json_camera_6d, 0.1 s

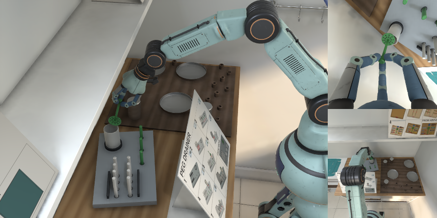R -158 -30 1469, -53 59 61, 0 72 -69, 10, tips 0 -13 146, 11 7 145, -12 7 145. Base. Camera 1148, -2 -77 -64
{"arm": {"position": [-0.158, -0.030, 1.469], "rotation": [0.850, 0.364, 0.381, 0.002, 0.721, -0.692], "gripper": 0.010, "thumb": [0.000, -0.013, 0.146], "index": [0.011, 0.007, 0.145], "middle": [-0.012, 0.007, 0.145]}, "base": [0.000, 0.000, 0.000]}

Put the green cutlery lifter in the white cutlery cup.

{"arm": {"position": [-0.166, -0.015, 1.460], "rotation": [0.841, 0.358, 0.405, 0.026, 0.721, -0.693], "gripper": 0.000, "thumb": [0.000, 0.004, 0.136], "index": [-0.008, -0.005, 0.132], "middle": [0.007, -0.007, 0.132]}, "base": [0.000, 0.000, 0.000]}
